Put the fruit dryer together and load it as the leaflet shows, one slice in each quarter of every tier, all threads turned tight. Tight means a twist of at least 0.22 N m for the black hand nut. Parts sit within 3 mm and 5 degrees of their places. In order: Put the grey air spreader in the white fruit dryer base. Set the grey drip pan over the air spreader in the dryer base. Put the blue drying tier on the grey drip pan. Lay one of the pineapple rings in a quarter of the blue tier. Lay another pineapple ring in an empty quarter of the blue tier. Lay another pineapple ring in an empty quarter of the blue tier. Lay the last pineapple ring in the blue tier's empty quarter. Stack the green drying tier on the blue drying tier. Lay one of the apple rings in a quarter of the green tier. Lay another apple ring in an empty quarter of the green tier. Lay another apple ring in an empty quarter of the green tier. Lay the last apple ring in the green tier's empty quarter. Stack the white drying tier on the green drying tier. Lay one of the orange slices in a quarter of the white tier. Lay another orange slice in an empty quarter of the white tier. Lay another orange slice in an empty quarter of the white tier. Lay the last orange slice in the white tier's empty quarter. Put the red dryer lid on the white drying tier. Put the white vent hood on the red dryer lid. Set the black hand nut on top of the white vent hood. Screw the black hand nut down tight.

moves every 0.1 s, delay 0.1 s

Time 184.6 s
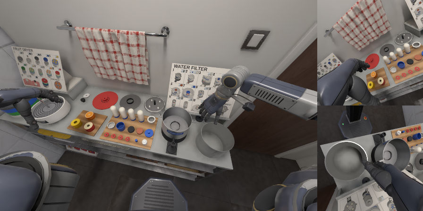C550 R576615337557575534428565475023t569588587i531622614m506630621r480622616l455608598e615548274 L396580309500600500491500400096t515512623i521394624m504394625r487393622l472396602e379593244 E505550

R499500512500484493500t499501500i499496503m500495502r501496502l500502497
R499501512500484493500t498501499i499496502m500496502r501495503
R499501511500484493500t498502499m500496502
R499501511499484493500t499501499i500498501m500495502r500496502
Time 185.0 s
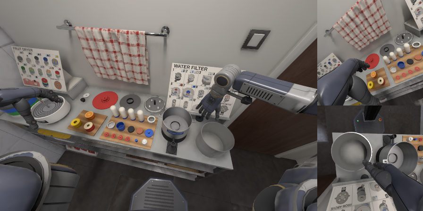C550 R575615344554569548444572459018t568588587i530618617m506625623r481618618l454611596e612548280 L396580309500600500491500400096t515512623i521394624m504394625r487393622l472396602e379592244 E505550

R499502512499484494500t497502499i500497501m500496502r500497501
R499502512500484494500m500496501l499503497e493497508
R499503511500484493500t503498501i501506497m500509496r499508496l501495502
R499503512500484493500t504497501
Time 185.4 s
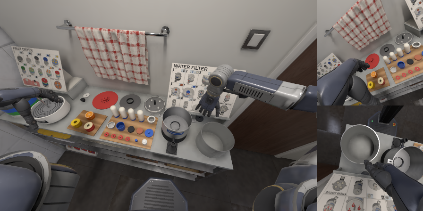C550 R574616350548565560464576446011t565591585i530614618m506620626r481614620l455610597e609547283 L396580309500600500491500400096t515512623i521394624m504394625r487393622l472396602e379592244 E505550

R499504512500484494500
R500504512500484493500i500502499l500500499
R500505511500484493500
R500504510500486494500l499501498
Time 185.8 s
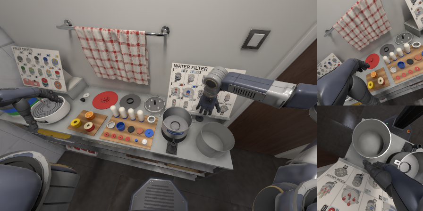C550 R573618356538560570486579440022t568588586i531621615m506630621r480622616l456603602e606547287 L396579309500600500491500400096t515512623i521394624m504394625r487393622l472396602e379592244 E505550

R500503508500489496500l499502498e495498505
R500502505500493497500l499502498
R500500502500496498500l500502497
hold
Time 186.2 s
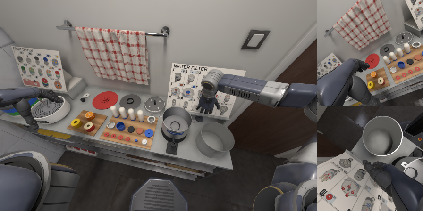C550 R573620360530558576503579439023t569588586i531621615m506630621r480623616l456601603e605547288 L396580309500600500491500400096t515512623i521394624m504394625r487393622l472396602e380593244 E505550

Rl501498500
Rl500501499
R501501498
R500510498
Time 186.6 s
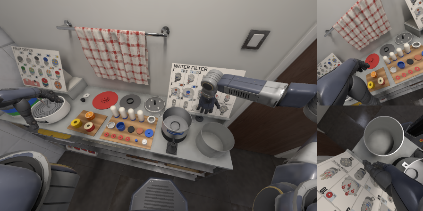C550 R572620361529558576504579439023t569588586i531621615m506630621r480623616l457602601e604547289 L396580309500600500491500400096t515512623i521394624m504394625r487393622l472396602e380593244 E505550

R499521498499500500500
R499530498
R499536498499499500500
R500536498500499500500e495517506
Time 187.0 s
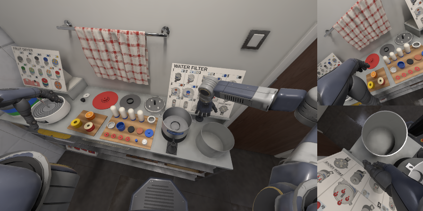C550 R572630360529559575504578438023t569588586i531621615m506630621r480623616l456603600e604552290 L396580309500600500491500400096t515512623i521394624m504394625r487393622l472396602e380593244 E505550

R500531498502499500500e496516505
R501527498504499499500e497515502
R502524499505500499500e500515500
R503517500506501500500e500512499
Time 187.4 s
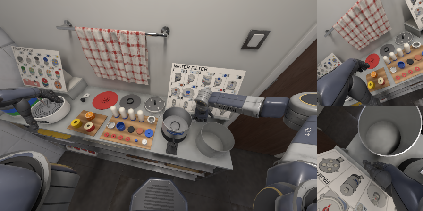C550 R572644360529555578506580441023t569588586i531621615m506630621r480623616l456603600e602559292 L396580309500600500491500400096t515512623i521394624m504394625r487393622l472396602e380592244 E505550

R504509500506502500500
R505505500507502500500
R504505499507502500500
R504503500507502500500
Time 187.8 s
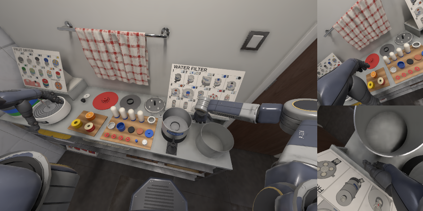C550 R574649361532547582505586449023t569588586i531621615m506630621r480623616l456603600e603565291 L396581309500600500491500400096t515512623i521394624m504394625r487393622l472396602e380594243 E505550

R504504501507502500500
R504504501506502500500
R503503500505502500500
R501502499503501500500
